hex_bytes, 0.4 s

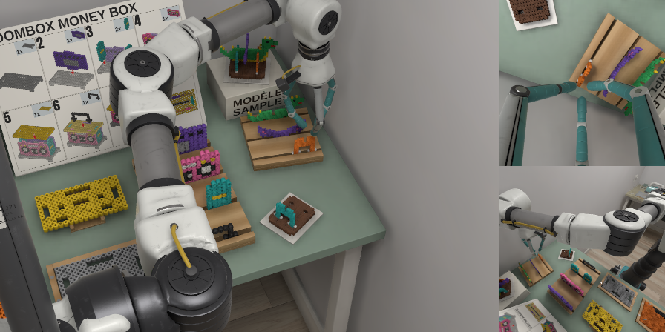R 140 1226 1187, 5 100 1, -21 0 98, 19, tips 0 -16 200, 14 8 200, -14 8 200. Base. Camera 2101, 1 75 66, 100 -1 0

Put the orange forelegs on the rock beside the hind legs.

816807972800800800E3D8008008007EC7FA8008037F17FD800800800
